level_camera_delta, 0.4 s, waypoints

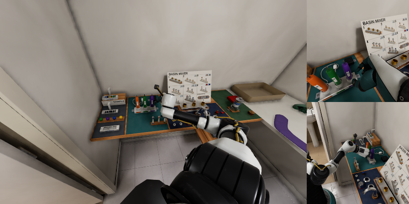R 32 496 605, -54 76 36, 54 -1 84, 14, tips 15 26 124, 15 67 125, 6 43 74, -10 40 66, -22 39 59. Base. Head -44 39. Camera 636, 1 64 77, 100 -1 0

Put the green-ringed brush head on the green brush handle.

R564543394510553509501t500500500i500500500m500500500r500501500l501500500 B500500500 E501500
